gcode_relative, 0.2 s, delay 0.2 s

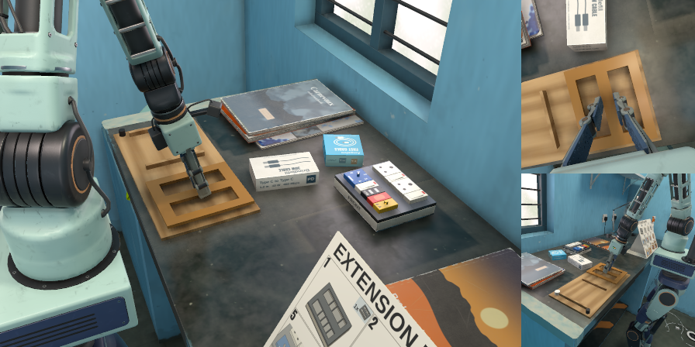R 303 263 43, 25 2 -97, 3 -100 -1, 25. Base. Camera 63 -614 705, 32 75 -58, 92 -40 0

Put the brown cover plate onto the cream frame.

G91 G1 X2.2 Y-1.5 Z26.6 A0.0 B0.0 C0.5 S13.3
